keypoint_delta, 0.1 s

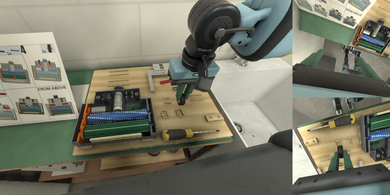R 118 288 236, 0 100 0, -99 0 -11, 15. L -321 101 94, 0 100 0, 98 0 21, 110. Base. Head -12 52. Camera 412, 0 79 62, 100 0 0

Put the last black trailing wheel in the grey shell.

R453489514493500499508500501 L499501500 B500500500
